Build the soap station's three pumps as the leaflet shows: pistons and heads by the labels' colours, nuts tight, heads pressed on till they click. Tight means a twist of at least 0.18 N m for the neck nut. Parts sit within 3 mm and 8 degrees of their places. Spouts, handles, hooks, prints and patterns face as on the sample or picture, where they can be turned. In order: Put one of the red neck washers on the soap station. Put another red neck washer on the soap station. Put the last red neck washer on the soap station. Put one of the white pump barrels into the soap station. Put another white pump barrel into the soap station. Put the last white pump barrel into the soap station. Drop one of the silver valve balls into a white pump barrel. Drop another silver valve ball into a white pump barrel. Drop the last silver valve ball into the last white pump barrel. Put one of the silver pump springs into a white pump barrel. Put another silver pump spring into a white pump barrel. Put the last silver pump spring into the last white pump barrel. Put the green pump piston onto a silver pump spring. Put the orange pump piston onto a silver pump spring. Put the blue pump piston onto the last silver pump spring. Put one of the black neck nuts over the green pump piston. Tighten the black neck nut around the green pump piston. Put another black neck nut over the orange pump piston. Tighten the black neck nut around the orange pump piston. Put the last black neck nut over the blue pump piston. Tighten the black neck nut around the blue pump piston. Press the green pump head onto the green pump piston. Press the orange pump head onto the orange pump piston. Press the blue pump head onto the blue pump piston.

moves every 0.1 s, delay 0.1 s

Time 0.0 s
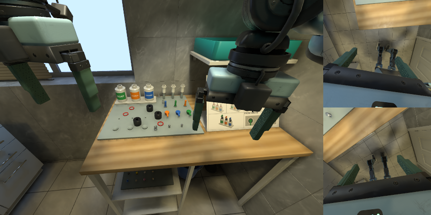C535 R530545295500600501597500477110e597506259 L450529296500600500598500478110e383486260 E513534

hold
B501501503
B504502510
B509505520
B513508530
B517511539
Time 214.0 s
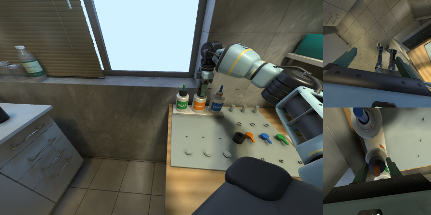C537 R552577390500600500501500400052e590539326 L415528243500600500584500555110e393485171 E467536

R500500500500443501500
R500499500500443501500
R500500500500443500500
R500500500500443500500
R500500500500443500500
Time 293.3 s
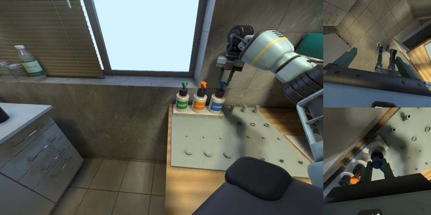C537 R577563388500600500584500446028e601534320 L415528243500600500584500555110e394485170 E467536

hold
R500501500
R500505500501500500511
R500506499
hold
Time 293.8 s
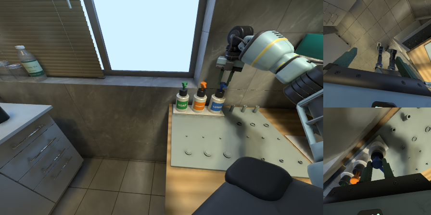C537 R577564388500600501584500446035e601535320 L415528243500600500584500555110e394485171 E467536

R500501500
R500499500
R500491500
R500483498500500500540
R498483487500500500540
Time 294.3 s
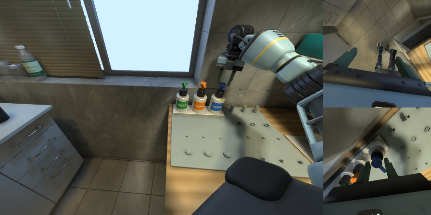C537 R577563388500600500584500446039e601534320 L415528243500600500584500555110e394485170 E467536

R497488473499500500540
R497493461499500500540
R497496454500500500528e530505477
R497498459e526500477
R497499470e517499484
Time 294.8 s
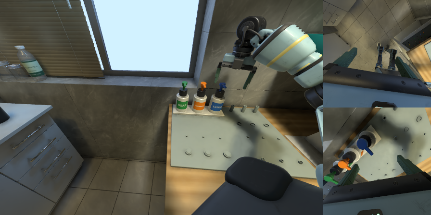C537 R576557372500600501584500446110e611535313 L415528243500600500584500555110e394485170 E467536

R498500482e509501491
R499501491e504500496
R499501496
hold
hold
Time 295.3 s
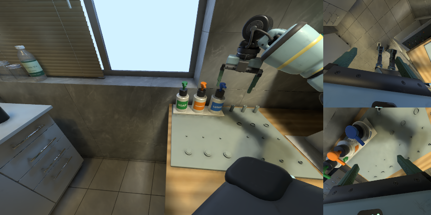C537 R574557363500600500584500446110e616535308 L415528243500600500584500555110e394485170 E467536

hold
hold
hold
hold
hold
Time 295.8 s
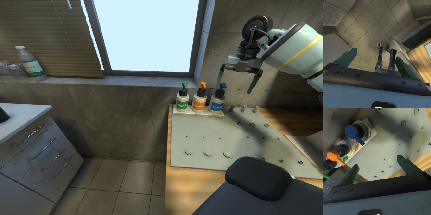C537 R574557363500600500584500446110e616535308 L415528243500600500584500555110e394485170 E467536

hold
hold
hold
hold
hold
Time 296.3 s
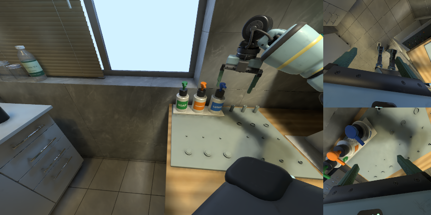C537 R574557363500600500584500446110e616535308 L415528243500600500584500555110e394485170 E467536

done
